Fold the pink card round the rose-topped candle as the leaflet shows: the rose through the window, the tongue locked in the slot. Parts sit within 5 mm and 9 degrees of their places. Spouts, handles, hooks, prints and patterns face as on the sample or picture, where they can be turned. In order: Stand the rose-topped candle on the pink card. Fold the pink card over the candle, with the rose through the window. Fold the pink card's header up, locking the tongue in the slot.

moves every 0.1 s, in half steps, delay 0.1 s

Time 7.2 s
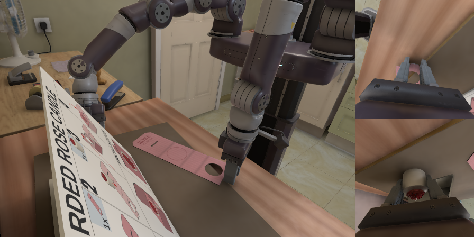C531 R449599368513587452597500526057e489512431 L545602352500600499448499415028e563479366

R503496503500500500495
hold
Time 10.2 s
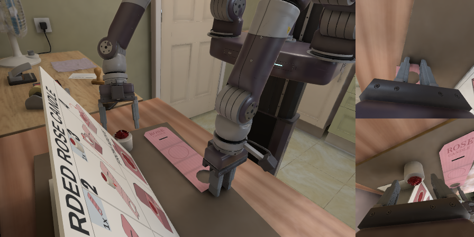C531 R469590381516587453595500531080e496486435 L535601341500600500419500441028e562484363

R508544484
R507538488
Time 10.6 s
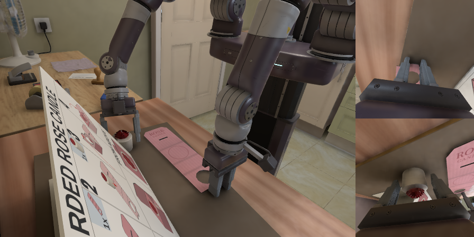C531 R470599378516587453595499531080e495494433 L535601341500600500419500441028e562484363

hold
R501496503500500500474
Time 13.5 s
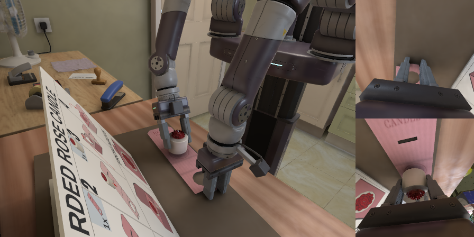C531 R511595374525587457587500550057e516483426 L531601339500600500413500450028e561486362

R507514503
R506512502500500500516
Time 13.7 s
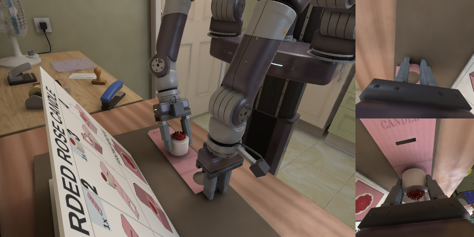C531 R512596374525587457587500550057e517485426 L531601339500600500413500450028e561486362

hold
hold
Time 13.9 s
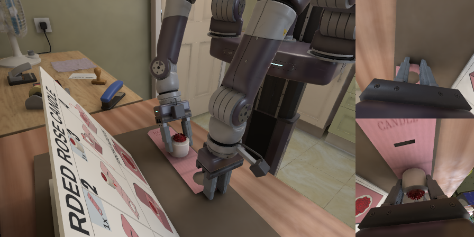C531 R512598374525587457587500550069e517486426 L531601339500600500413500450028e561486362

hold
R500498504500500500505
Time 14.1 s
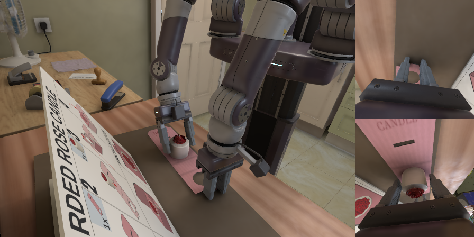C531 R512598374525587457587500550073e517486426 L531601339500600500413500450028e561486362

R490496520e488494504 Le500504500
R481494538503500503505e482490513
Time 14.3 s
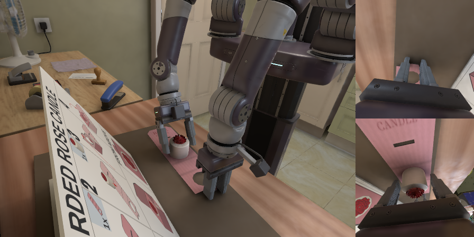C531 R512598374525587457587500550078e517486426 L531601339500600500413500450028e561486362

R472498551511500506500e483482511 Le502502501
R469502559521500512503
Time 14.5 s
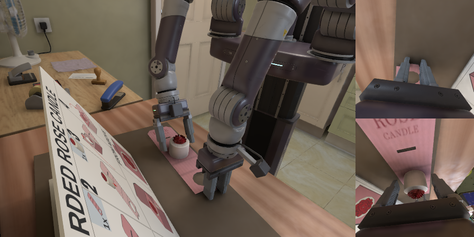C531 R510597378524587457587500550083e515485427 L531601339500600500413500450028e561486362

R468504561527500514500
R471504560530500516503
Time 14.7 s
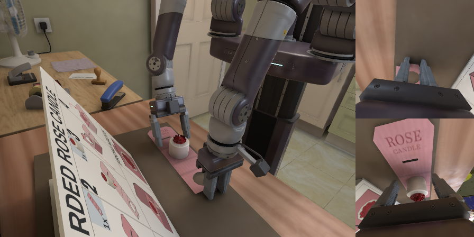C531 R507598384521591463587500550086e513483428 L531601339500600500414500450028e561486362

R472506558530500516500
R470506557530500516503
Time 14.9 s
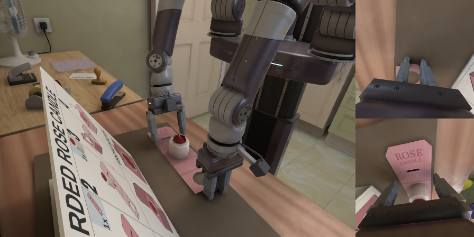C531 R504598390516595473587500550089e512480427 L531601339500600500413500450028e561486363

R470504557530500518500
R471504555528500517500 L502498501
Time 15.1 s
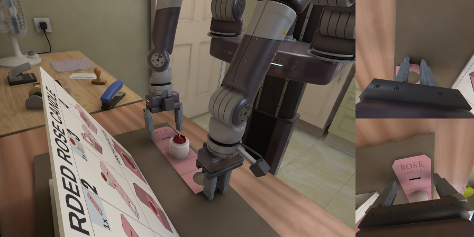C531 R500599396511598483587499550092e510478425 L531601339500600500413500450028e561486363

R479502545523500513500
R485502533518500509500
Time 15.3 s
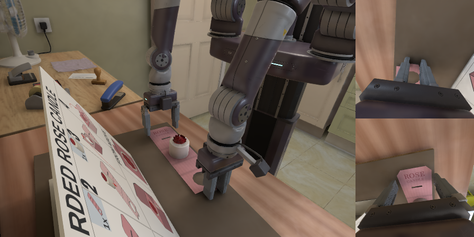C531 R497599401505600493587499550092e509476423 L531601339500600500413500450028e561486362

R493500519511500506500
R499500508
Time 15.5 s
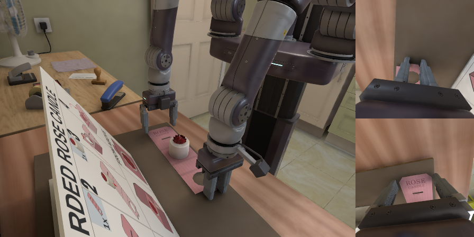C531 R495599405502600499587499550092e508476422 L531601339500600500413500450028e561486362

hold
hold
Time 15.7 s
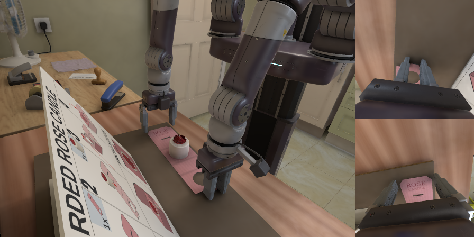C531 R494600406501600501587499550092e508476421 L531601339500600500413500450028e561486362

R501506503501500503500
R500512504503500503500
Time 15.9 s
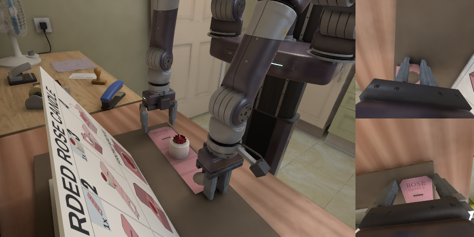C531 R495600406500600501587499550092e508476421 L531601339500600500413500450028e561486362

R500512504
R501510503
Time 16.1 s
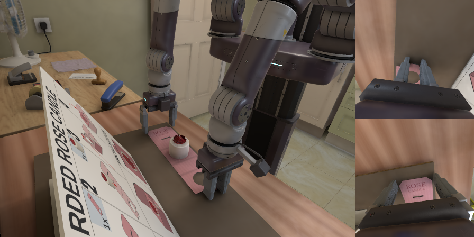C531 R494601406499600502587500550092e508477421 L531601339500600500413500450028e561486362

hold
hold
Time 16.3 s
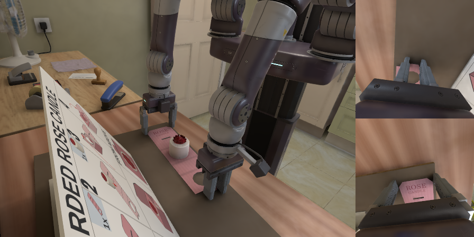C531 R494602406499600503587500550092e508478420 L531601339500600500413500450028e561486362

hold
R502498501500500500494
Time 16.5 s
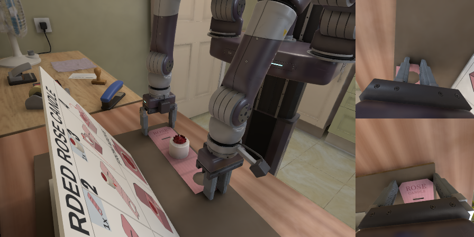C531 R494603406499600503587500550092e508478420 L531601339500600500413500450028e561486362

hold
hold
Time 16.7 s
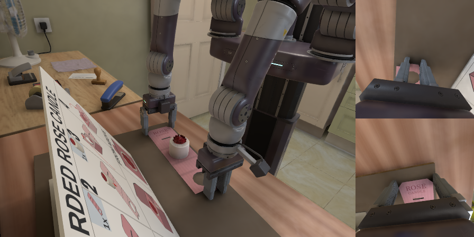C531 R494603406499600503587499550088e508478420 L531601339500600500413500450028e561486362

hold
hold
R501498503500500500496
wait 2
R502498501 L498474506501500503500
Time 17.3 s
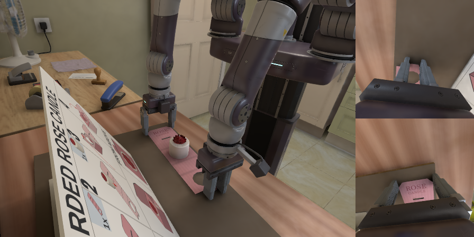C531 R494603406499600503587499550088e508478420 L531601339500600500413500450028e561486362

L496448511
R504494501493500495500 L490432520503502503500
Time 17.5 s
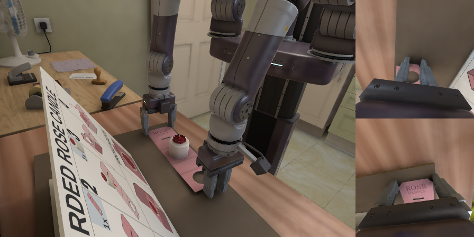C531 R494603406499600503587499549088e508478420 L531598339499600500413499450028e562485363

R504492501486500492500 L487430529
R499492502482500491500 L482436536504500501500
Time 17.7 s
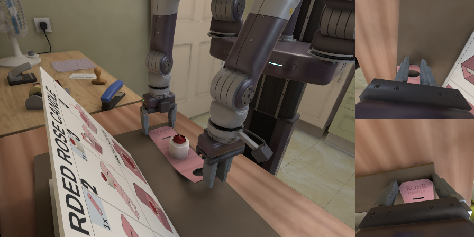C531 R495602406501600500587499549088e507478421 L530591341498600501413499451029e563479365

R499492504478500490500 L480444542504498501500
R499494502475500486500 L475450548504500501500
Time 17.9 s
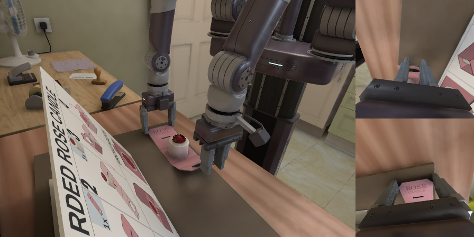C531 R494602406504600494587499549088e505477423 L528585344498600501413499450029e563474367

R503494499471500485500 L471454555504500501500
R504494500473500486500e491514546 L468462561
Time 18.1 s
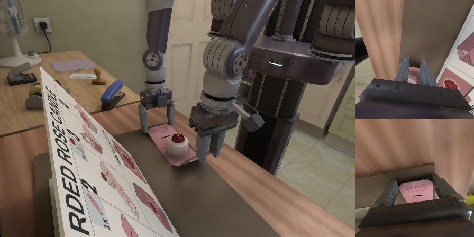C531 R494601406509598484587500549088e505478429 L525580349498600502413499450029e563470371

R504494500481500488500 L466474566
R503496499488500493500 L464486568
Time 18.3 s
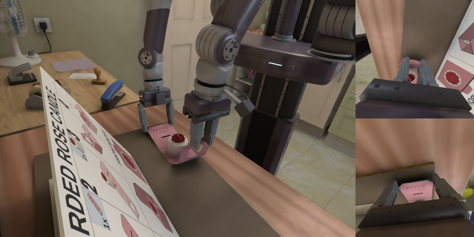C531 R494601406514596475587500549088e504480435 L522576356497600503413499450029e563467375

R503498499 L464498568
L464508566
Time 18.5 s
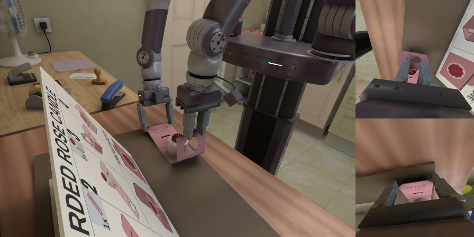C531 R494601406516595472587500549088e504480436 L517575363498600503413499450029e561466380

L468518563
L471524555
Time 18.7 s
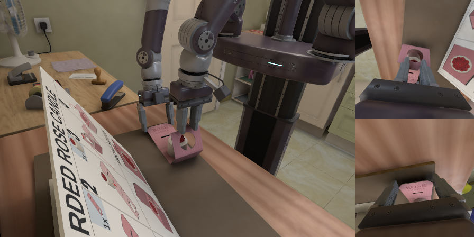C531 R494601406516595472587500549088e503481437 L514576370498600503413499450029e558467384

L476528547
L481528538498500499500
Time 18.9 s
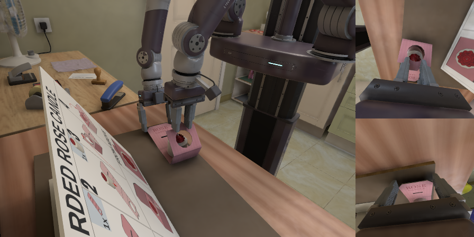C531 R494601406516595472587500549088e504481437 L510579375498600503413500450029e556469387

L487528529494500498500
L493526519488500493500
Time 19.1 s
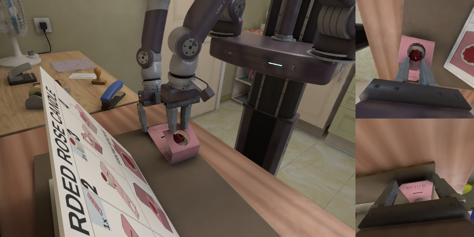C531 R494601406516595472587500549088e504481437 L508582379498600502413500450029e553472389

L499526508477502487500
L501520503473502486500
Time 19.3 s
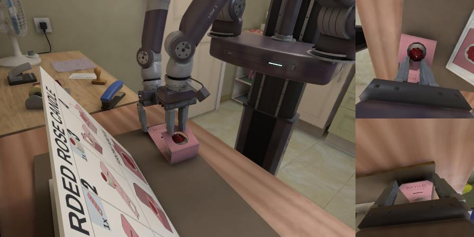C531 R494601406516595472587500549088e504481437 L507585380502600496413500450029e551475392

L501516503476500489537
L501510503
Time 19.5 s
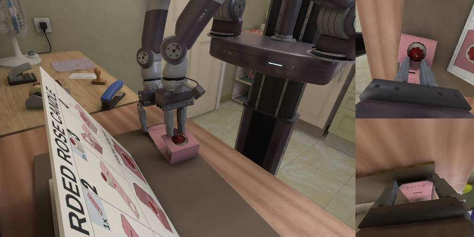C531 R494601406516595472587500549088e504481437 L507587381507599487413499450028e549478396

L501508503498502499500
L502506501509502505500
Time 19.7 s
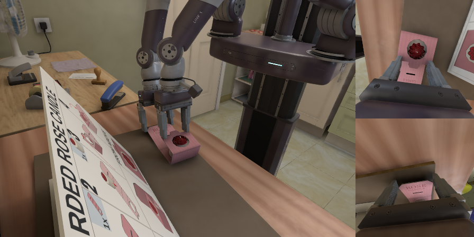C531 R494601406516595472587500549088e504481437 L507588381508598483414499450065e548480398

L504506500516500508500
L504504500523500513500
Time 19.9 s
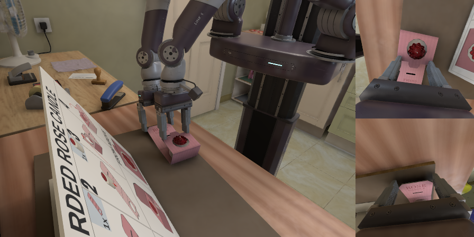C531 R494601406516595472587500549088e504481437 L507589381506599487413499450065e548480397

L504504501526498516500
L503500499525490520500
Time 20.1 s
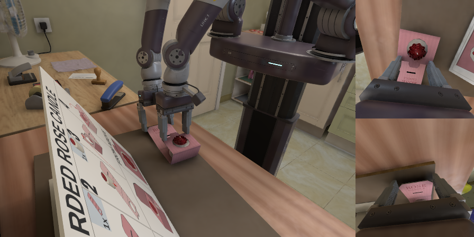C531 R494601406516595472587500549088e504481437 L507590381502600496413499450065e549479394

L502496494521480519503
L503494493519474518503
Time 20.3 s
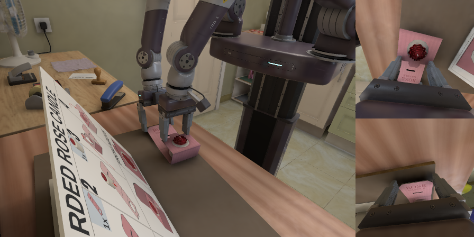C531 R494601406516595472587500549088e504481437 L507590381495600504416498446066e550478391

L505494491516472519500
L506494489516472519500
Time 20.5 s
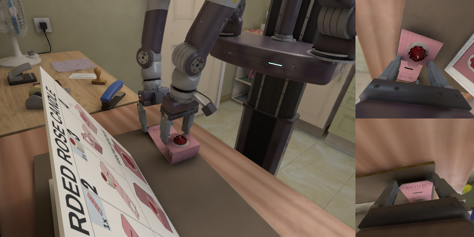C531 R494601406516595472587500549088e504481437 L507589380488599510422496438069e552477388

L506496489517474517504e515494471
L506496489519474518500e517496472
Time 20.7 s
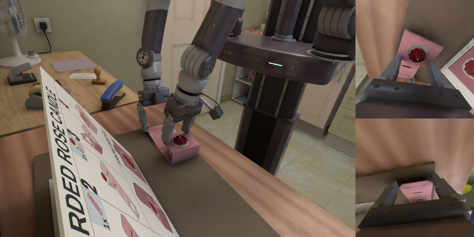C531 R494601406516595472587500549088e504481437 L507589379480597514429495430073e554475385

L506496489516474519503e519498473
L505496491516474521500
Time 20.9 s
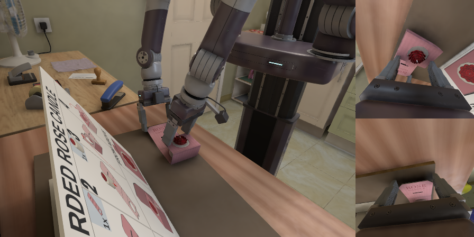C531 R494601406516595472587500549088e503481437 L507589378472594518436495423076e556475382

L505496491515474523504
L506496489517476523500
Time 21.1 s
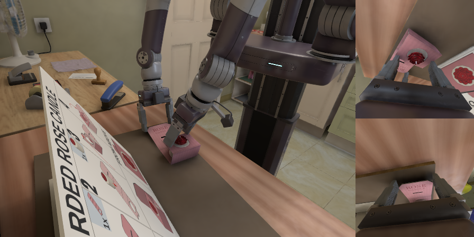C531 R494601406516595472587500549088e504481437 L508588377463591520444495417079e558475380

L508496490515476523505
L508496490514478525500
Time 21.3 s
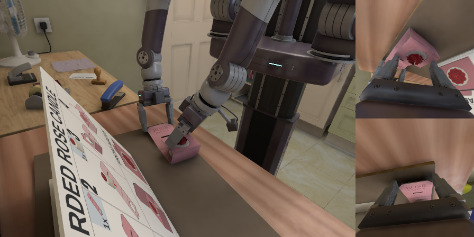C531 R494601406516595472587500549088e504481437 L508588376454586522452496413084e562476378

L508496490512478526505
L508496490511478528500
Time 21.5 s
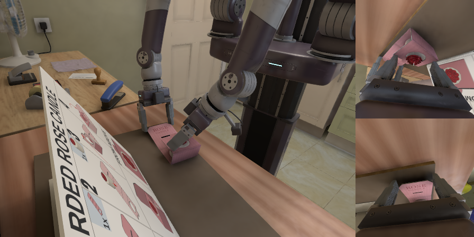C531 R494601406516595472587500549088e504481437 L509588374445581521459496409090e565478377

L510496491511478528500
L510496491508482524500
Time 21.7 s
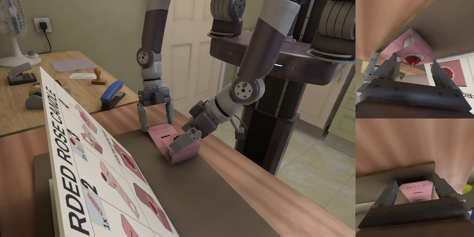C531 R494601406516595472587500549088e504481437 L510587373435574520467497406090e568480376

L507498492506486519500
L504500495507492509500
